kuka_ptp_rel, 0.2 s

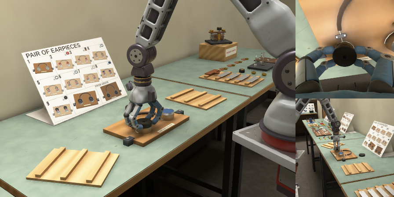R joints 60 34 120 0 25 112, 511 -405 861, 0 0 -100, -99 -15 0, 44, tips 19 -30 132, 18 30 132, -18 29 132, -18 -30 132. Torso joints 428. Camera 1047 502 1336, -49 -80 -34, -85 53 -2

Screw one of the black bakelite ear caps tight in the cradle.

PTP_REL {A1 0.10, A2 0.02, A3 -0.03, A4 0.12, A5 -0.01, A6 23.93}
GRIP(29.4)
